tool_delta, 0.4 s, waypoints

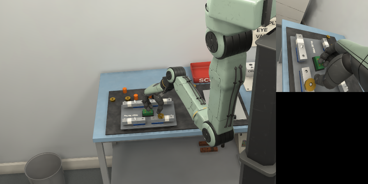R -15 1143 1460, 0 100 -1, -76 1 65, 36, tips 21 31 148, 31 85 150, 8 86 150, -13 49 79. Base. Camera 1222, -5 58 81, 100 8 0

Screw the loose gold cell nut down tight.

R507463500500500500505t497496501m500500500r500500500 B500500500
